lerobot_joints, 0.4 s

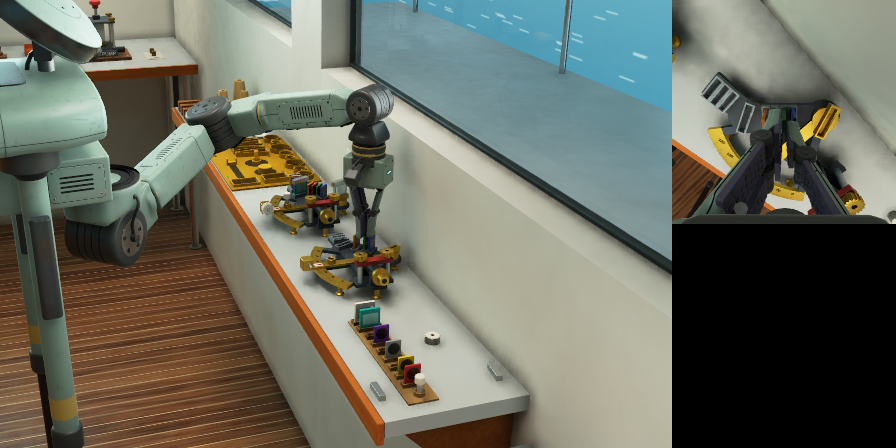R joints -44 106 75 97 72 103 83, 713 -63 79, 0 0 -100, 63 -77 0, 3. Torso joints 588. Base. Camera -29 -1547 776, 38 84 -38, 91 -41 1
{"j1.pos": -43.8, "j2.pos": 106.2, "j3.pos": 74.7, "j4.pos": 97.0, "j5.pos": 71.6, "j6.pos": 102.6, "j7.pos": 83.2, "grip.pos": 3, "t1.pos": 587.8, "forward.pos": 0.0, "left.pos": 0.0, "turn_left.pos": 0.0}

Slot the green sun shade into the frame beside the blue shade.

{"j1.pos": -43.7, "j2.pos": 106.4, "j3.pos": 74.6, "j4.pos": 97.0, "j5.pos": 71.4, "j6.pos": 102.7, "j7.pos": 82.9, "grip.pos": 11, "t1.pos": 587.8, "forward.pos": 0.0, "left.pos": 0.0, "turn_left.pos": 0.0}
